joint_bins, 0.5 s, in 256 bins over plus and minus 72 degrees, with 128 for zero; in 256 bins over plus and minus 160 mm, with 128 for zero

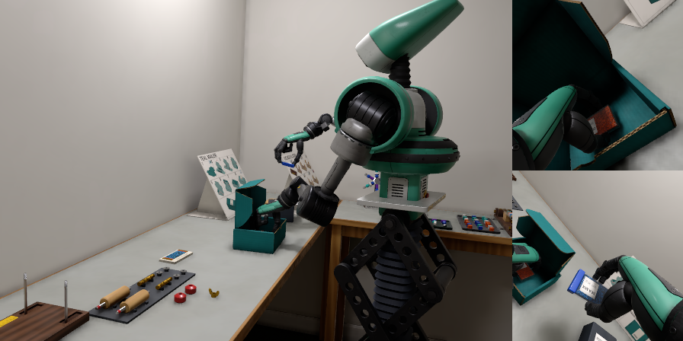R joints 25 72 -21 112 86 -50 -13, 493 -267 1076, 18 15 -97, 77 60 23, 42, tips 16 19 124, 23 75 126, 7 75 125, -10 43 56, -22 42 51. L joints 27 0 -60 81 -21 -81 73, 465 -63 836, 12 5 -99, -97 -23 -12, 41, tips 15 -16 124, 24 -73 125, 6 -73 125, -10 -43 56, -22 -42 51. Torso joints 356. Base. Camera -356 1412 1292, 50 -85 -14, -86 -51 5

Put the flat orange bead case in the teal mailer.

128 128 128 128 128 128 128 72 128 128 128 128 128 128 128 128 128 128 128 128 128 128 128 131 125 131 118 139 131 125 71 128 130 129 129 126 129 128 127 129 128 128 128 128 128 128 128 128 128 128
